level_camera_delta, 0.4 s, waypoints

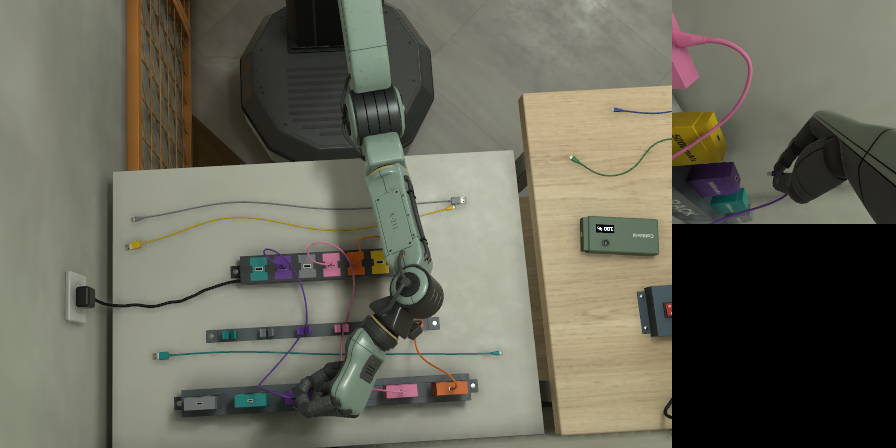R -52 1252 -41, -84 50 -21, -1 -40 -92, 0, tips 18 44 148, 24 62 150, 8 54 75, -14 49 112. Base. Camera 2269, 0 98 20, 100 0 0

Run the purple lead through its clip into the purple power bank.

R497544499503496503501t503511497i501486494m500499501r500500499 B500500500
